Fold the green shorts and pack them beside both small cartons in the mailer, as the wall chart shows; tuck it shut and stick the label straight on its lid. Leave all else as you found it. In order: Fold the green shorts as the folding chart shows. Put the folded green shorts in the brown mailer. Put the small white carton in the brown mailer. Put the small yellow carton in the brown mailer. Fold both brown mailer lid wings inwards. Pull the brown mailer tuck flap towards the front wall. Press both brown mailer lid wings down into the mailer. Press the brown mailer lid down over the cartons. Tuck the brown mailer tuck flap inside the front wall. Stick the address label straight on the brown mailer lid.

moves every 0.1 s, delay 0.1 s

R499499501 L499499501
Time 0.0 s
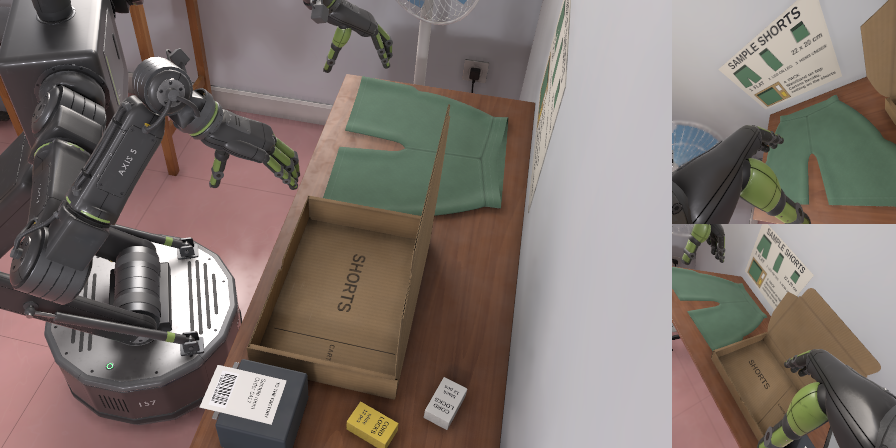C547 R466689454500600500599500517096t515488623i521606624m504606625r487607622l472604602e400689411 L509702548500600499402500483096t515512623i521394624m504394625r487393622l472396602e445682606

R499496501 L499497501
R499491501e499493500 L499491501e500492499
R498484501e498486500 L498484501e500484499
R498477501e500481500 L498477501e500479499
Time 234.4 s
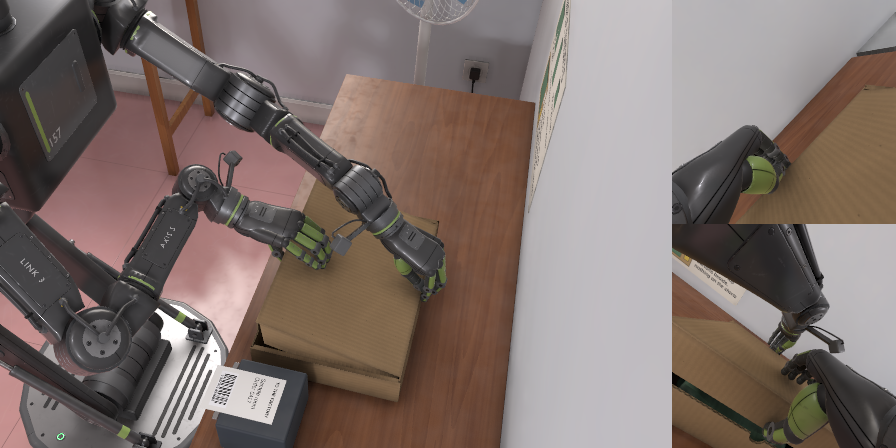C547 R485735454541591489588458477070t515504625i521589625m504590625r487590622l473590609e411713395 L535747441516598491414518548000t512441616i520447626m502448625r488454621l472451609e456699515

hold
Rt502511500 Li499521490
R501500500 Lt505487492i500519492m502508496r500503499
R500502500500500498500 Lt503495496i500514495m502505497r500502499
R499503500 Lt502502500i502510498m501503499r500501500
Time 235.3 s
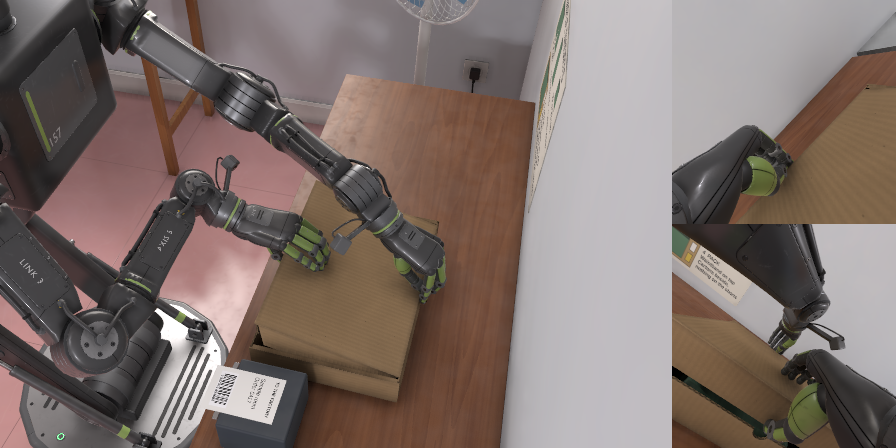C547 R484738454543589489587455478067t515507624i521589625m504590625r487590622l473590609e409714395 L535747441516598492414518548000t514444616i523446626m503449625r488453622l472451609e456699515

R500503501 Lt500499500i499509497m501502499r500502499
R500502501499501498500t501505501 Lt502488494i497516494m501505497r500503498
R500501500t501504501 Lt503482490i496520491m501507496r500504498
R500500500500500499500
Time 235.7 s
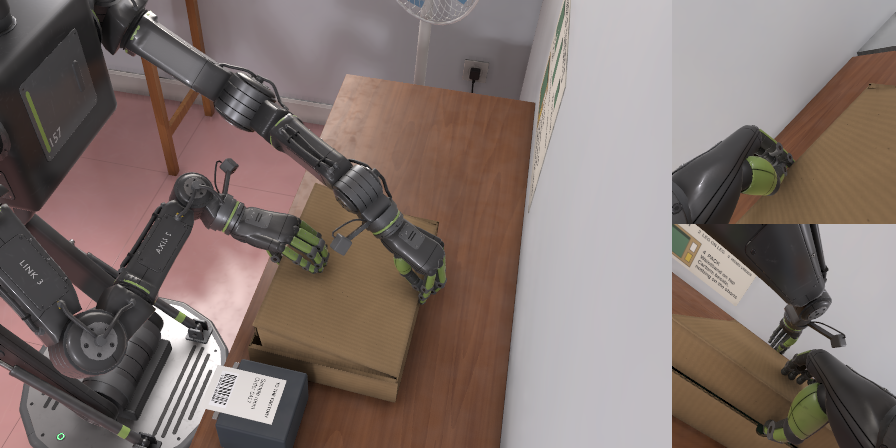C547 R484739454545589488586454478069t515505625i521589625m504590625r487590622l473590609e409715395 L535747441516598491414518548000t515441616i524448626m503450624r488455620l472451609e456699515

Lt503485491
Rt500506500 Li501519491
Lt507485492
Lt507485492i501519490
Rt500505500 Li501518491
Lt504492497i501514493m502506497r501501500
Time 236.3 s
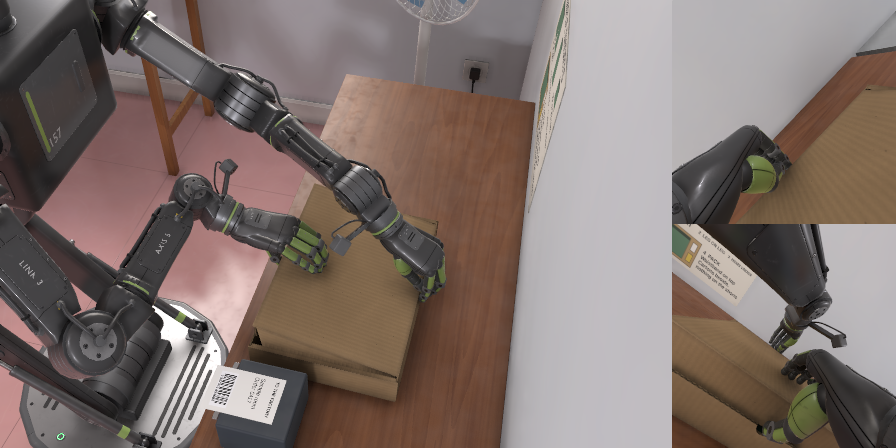C547 R483739454545589489586454478070t515505625i521589625m504590625r487590622l473590609e409715395 L535747441516598491414518548000t513439616i521449625m502449625r488455620l472451609e456699515

Lt503500501i501509495m502504498r501500500
Lt501509505i500504497m501502499r500499500
Lt498517508i496497500m500498501r499498501
Rt500508500 Lr499498501
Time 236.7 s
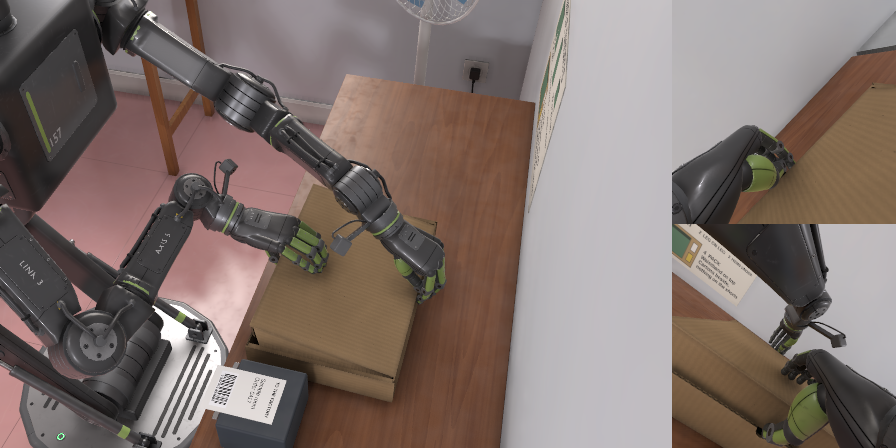C547 R483739454545589489586454478072t515502624i521589625m504590625r487590622l473590609e409715395 L535747441516598492414518548000t515439617i525450624m504450624r488455620l472451609e456699515

Rt500509500 Lt498515506
hold
Lt498515505i500501500
Rt500508501
Lt497515505
Rt500506501i500502500m500502500r500502500l500503499 Li501501500l500499500
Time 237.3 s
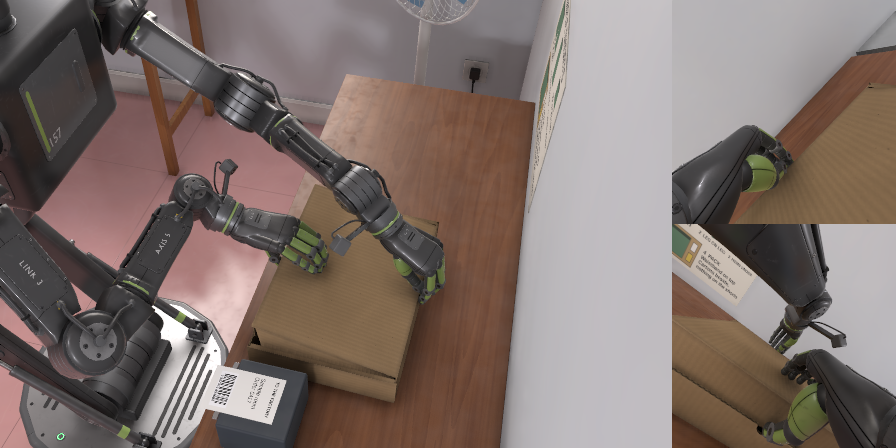C547 R483739454545589489586454478071t515504624i521589625m504590625r487590622l473590609e409715395 L535747441516598492414518548000t515442618i524447625m504450625r487453621l472451609e456699515

R499498500500500500500 L499498500t497518505i501499500m500497501r500497500l500497500
R498499500500500501500t500503501i500504500m500504500r500504500l499505498e502497499 L500498500t496522506i501496501m499495502r500492500l501495500
R498499500500500502500t500502501e502497499 L500497499t496523505i501494501m499493501r500490501l500492500
R497499500501500502500t500498501i500505500m500504500r500505500l500504498e501498500 L500497499t496522506i501493502m499492502r500492500l500493500
R496500501501500502500t499497500i500503500 L500498500t496522505m500495501r500496500l500494500
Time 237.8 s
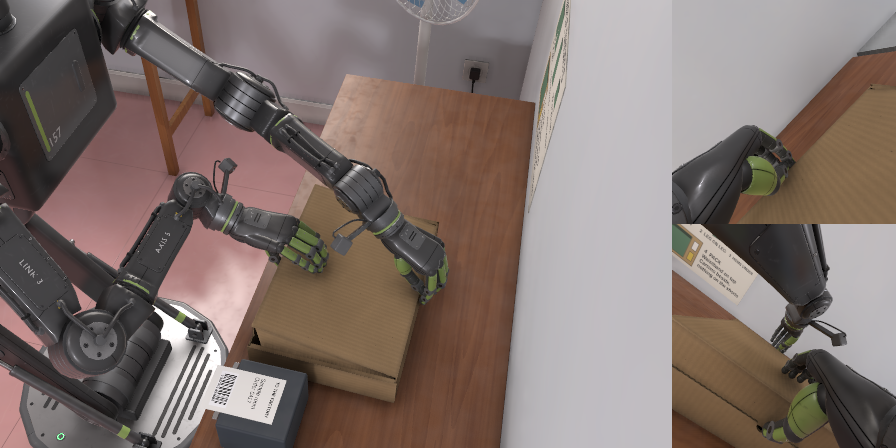C547 R483739454543590489587456478074t516504625i521593625m504593625r487593622l473594608e409714395 L535746441516598491414518548000t515448619i526444626m503448625r487446622l473446609e456698514

R497500501t499495500i500504500m500504500r500504500l500505498 L500499502t499520505i499498500m501497500r500498500l500496500
R497500502500500502500t500495500l499505498 L500498502t501517505i498500499m501499500
R497500502t500496500 L500497502t503516504i498500499m501498500r500498500l500498500
R498500501t500498499 L499496502t504512503m500499500
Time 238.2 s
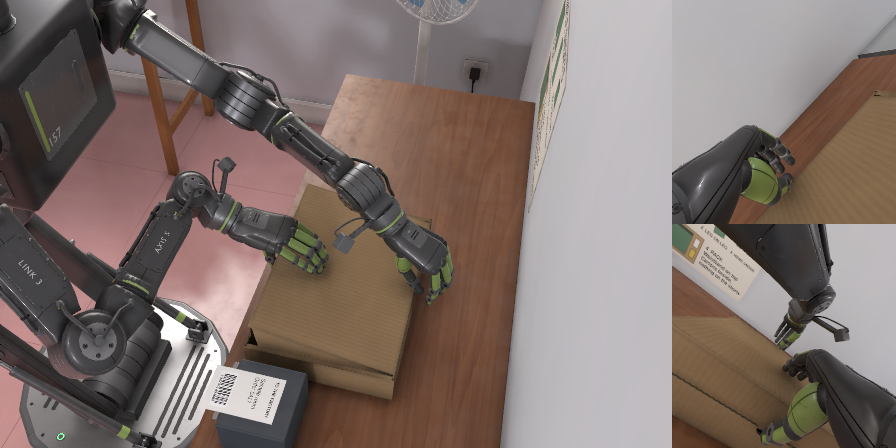C547 R481740455540591490588459478087t515496625i521598625m504598625r487598622l473598606e409715395 L536745441516598491414518548010t513466624i525440626m504442626r487442622l472439609e457697514

R498501501 L499495502i499499500m500498500l500499500
R499503500 L499493501t503506501i498500500m500499500r500499500l500499500
R499505500 L498490501i498499500m500499500r500499500l500499500
R499505500t501502500 L498489501t502502501r500499500l500499500
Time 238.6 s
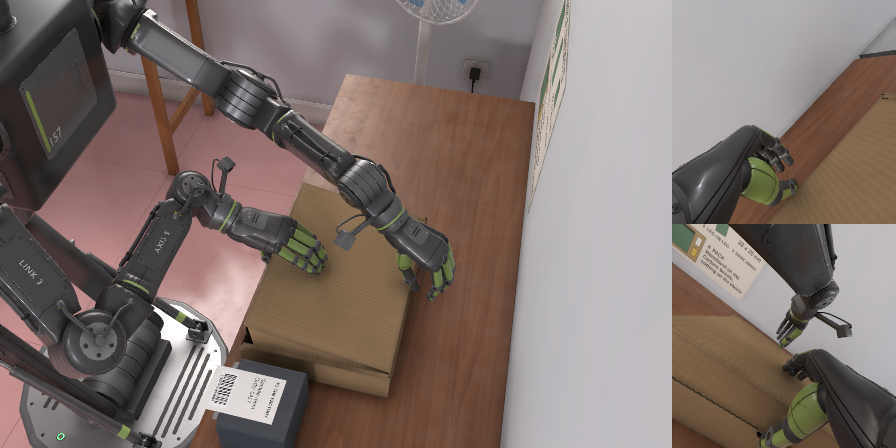C547 R481741455539591490589459478090t514493624i521598625m504598625r487598622l472599605e409715395 L537743441515598492414518548017t515472626i523440626m504440626r487440622l472438609e457697514

R499507500t501503500 L499490502t499497500m500499500r500499500l500499500
R499509500m499499500 L500489502t498493499i499500500r500499500l500499500
R499510500500500501500t501503501 L500490503i499499500m500499500r500499500l500499500
R500511500i499498500 L500490503t499496499r500499500l500499500
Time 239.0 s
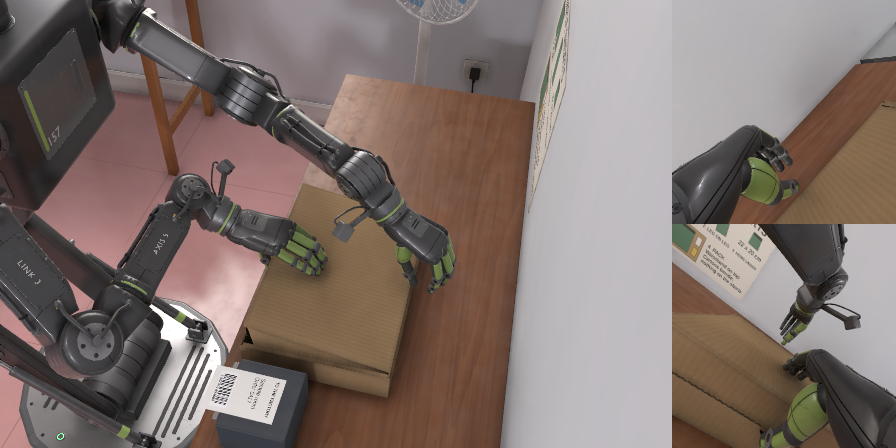C547 R480742455540591490588459477092t515494623i521600625m504601625r487598622l472599605e408716395 L536738442516598492414518548016t516470626i521439626m504439626r487439622l472437609e458696516

R500513500t500504501m500496501 L500490502t500499499m500499500r500499500l500499500
R500510499t500505501i500497501 L500491502
R499507500t500506501m500497501 L499492502m500499500r500499500l500499500e504496504
R499507500i500498501m500497501 L498492502
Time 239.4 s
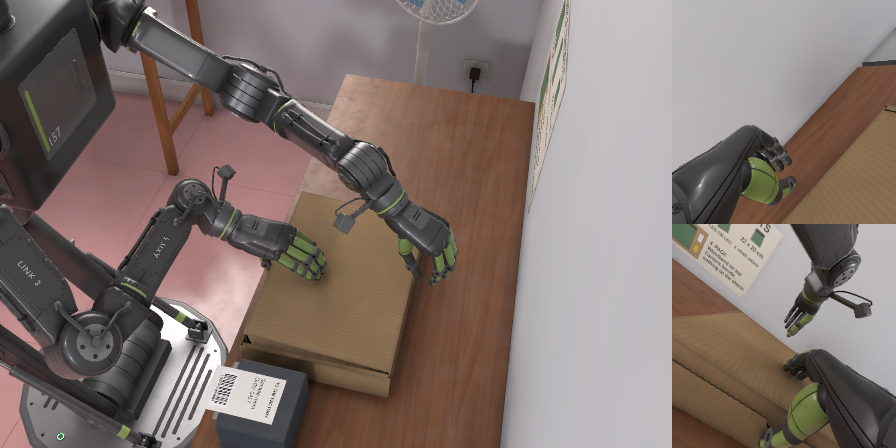C547 R480746455540591490588459477091t515493624i521599625m504599625r487599622l472599605e407717395 L536735443515598491414518548015t515468624i521438626m504438626r487438622l472436609e459695518

R500506500t500506502 L499494502
Rm500496501
R500503499i500498500
Rt500505501i500499500m501498500r500499500l500499500
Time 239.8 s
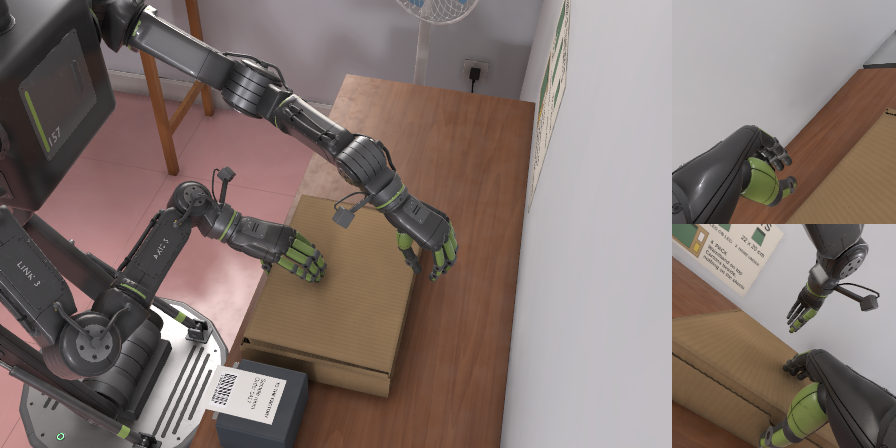C547 R480747455540591490588459477090t515494624i521598626m504599626r487599622l472599605e406717395 L536733443515598492414518548015t515468624i521438626m504438626r487437622l472435609e460695518

Rt500506501i500498500r500496500l500496502
Rt500509501i500497501
hold
R500503500t500507502i500498501l500499500
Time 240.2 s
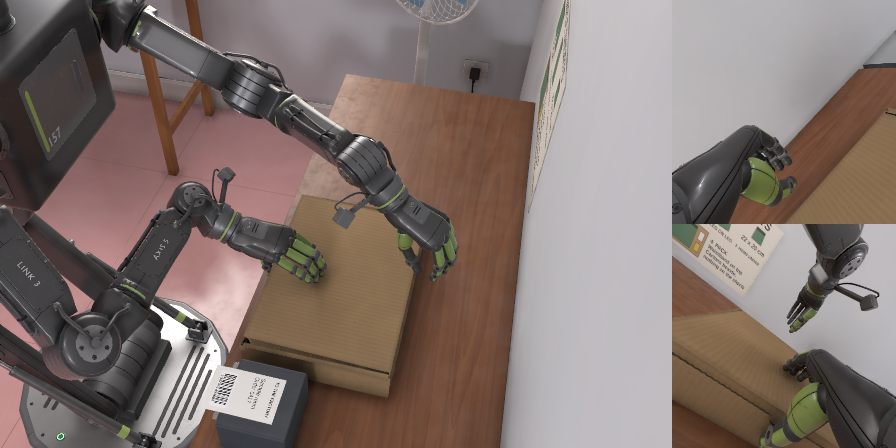C547 R480747455540591490588459477089t515495624i521599626m504600625r487595622l472595607e406717395 L536733443515598492414518548015t515468624i521438626m504438626r487437622l472435609e460695518

R499504500500500501500t500501501i500500501m500500501r500504500l500504498
R498506500t500498500i500502500m500501500r500507500l500506497
R498507500t500497499i500502499m500501500
R498506500500500502500t500497499l499505498
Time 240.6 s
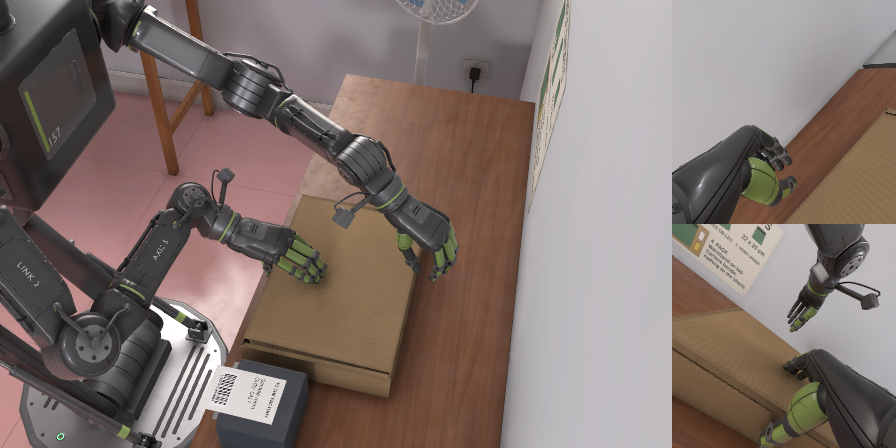C547 R480748455540591490588459477092t515494625i521600626m504602625r487601622l473598606e406718396 L536733443515598492414518548015t515468624i521438626m504438626r487437622l472435609e460695518

R498505500i500502499
R498505500501500502500
Re502498499
R499503500500500502500i500503499
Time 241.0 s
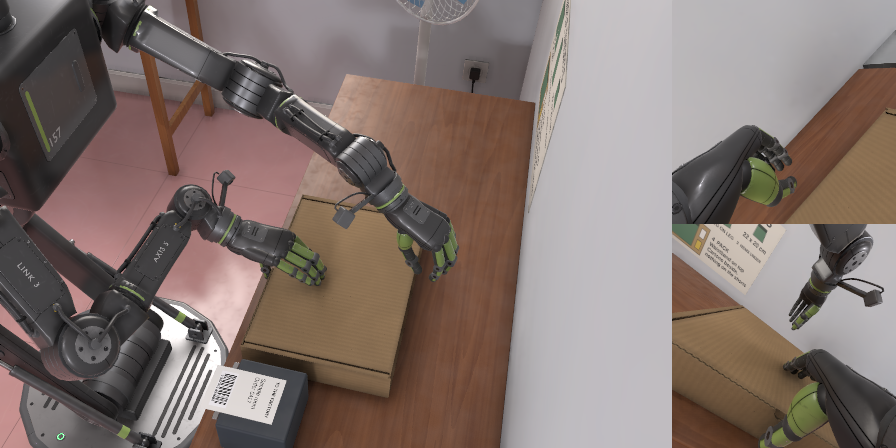C547 R480749455539592491589460477095t515492624i521601626m504603625r487602622l472601604e406718395 L536733443515598492414518548015t515468624i521438626m504438626r487437622l472435609e460695518

Rm500499501
Ri501503498
Ri501502498
Ri501503498r500501500l500501500
R499499500i500504497
R498495500t500499500i500506497r500502500
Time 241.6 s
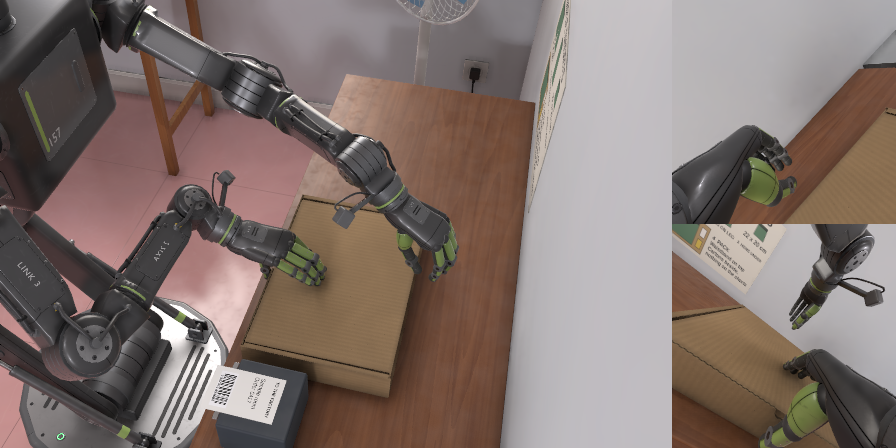C547 R479749455538592490589460477095t515492624i521601626m504603625r487602622l472602604e406717395 L536733443515598492414518548015t515468624i521438626m504438626r487437622l472435609e460695518

R498490500m500499500
R498485501t500499500i500501501m500501500l500502499
R498483501i500497502m500502500
R498484502t500499500i500497502r500501500l500503499
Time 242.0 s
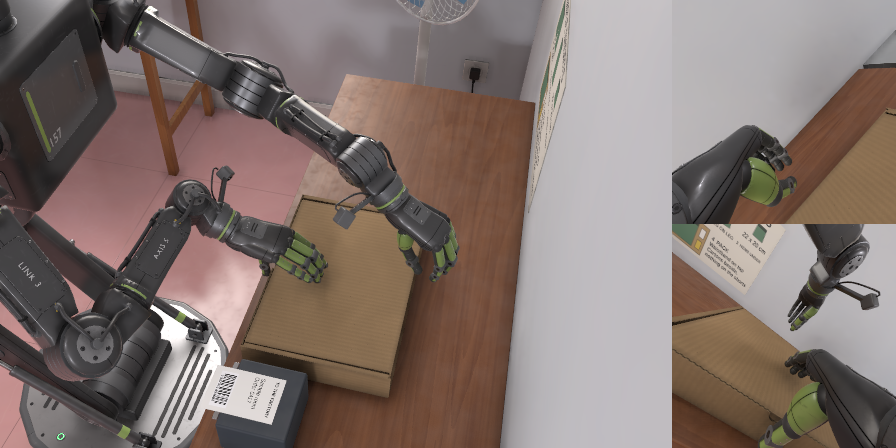C547 R479746455537592490589462477096t515491624i521607623m504602626r487604622l472601604e407717395 L536733443515598492414518548015t515468624i521438626m504438626r487437622l472435609e460695519

R498487501
R499489500
R499493500
hold
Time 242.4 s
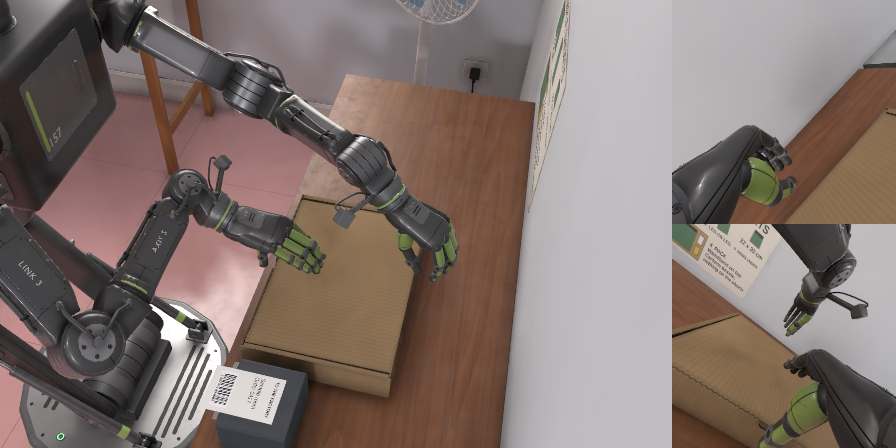C547 R479740455537592491589462477096t515490624i521603625m504604626r487605622l473602604e408715395 L536733443515598492414518548015t515468624i521438626m504438626r487437622l472435609e460695519

hold
R499499501
hold
R499499501
R499499502
hold
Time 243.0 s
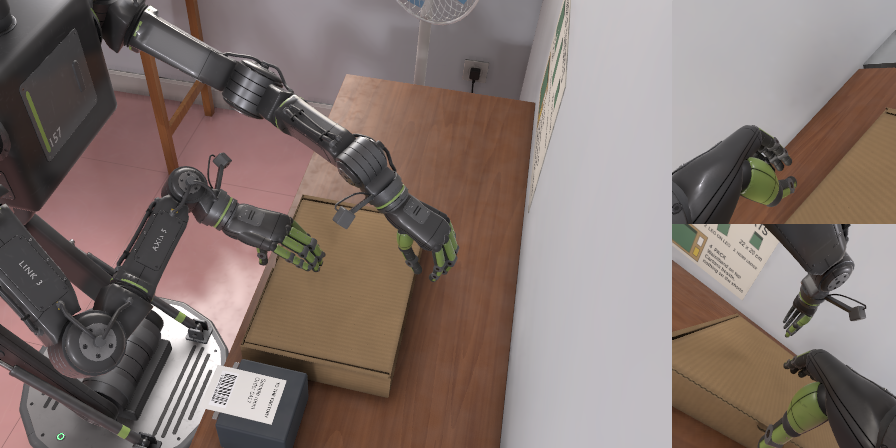C547 R478739456537592491589462477096t515490624i521603625m504604626r487605622l473602604e408716395 L536733443515598492414518548015t515468624i521438626m504438626r487437622l472435609e460695519

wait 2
Ri500501500
Rt500499500i501502500m500501500r500485501l500497501
Ri502502499m501502499r501456491l502472505
Rt500498499m502502499r503439462l506444490
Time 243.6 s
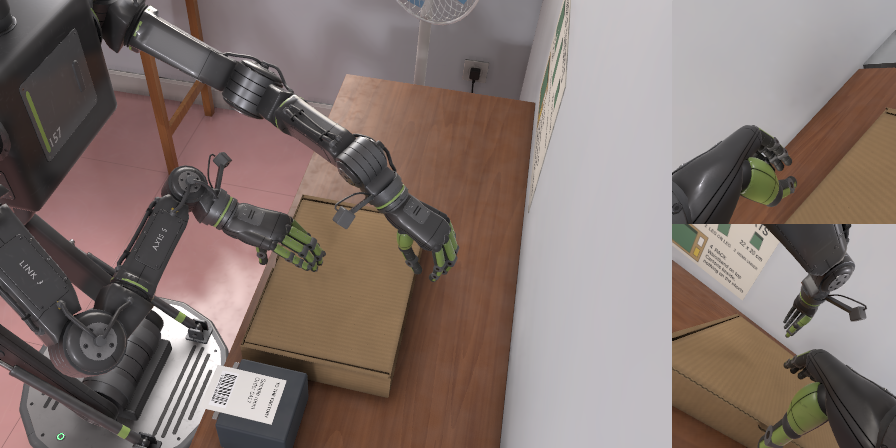C547 R478739456537592491590462477096t515489623i522603625m504605626r487584622l473593608e408716396 L536733443515598492414518548015t515468624i521438626m504438626r487437622l472435609e460695519

Rm502502500r503455446l506444461
Ri501504499r502482457l503470453
Rl501494470
hold
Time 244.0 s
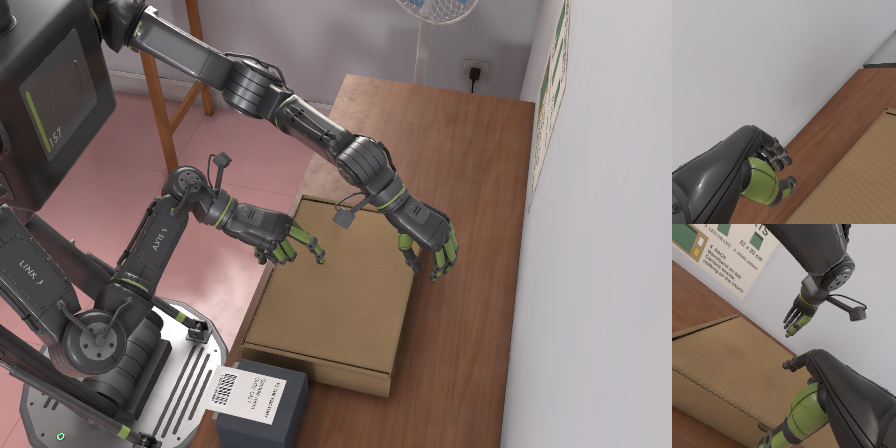C547 R478739456537592491589462477096t515488623i523603625m506607625r490540569l478538567e408716396 L536733443515598492414518548015t515468624i521438626m504438626r487437622l472435609e460695519

Rl501500498
Rr500501499l501500498
hold
R499498499t500501501i501500500m500499500l500500498 L499498501
R496496497499500498500 L498497503500501500500
R493493495499500496500t500502501i500499500m500497500l500501499e498497492 L498496505500502501500
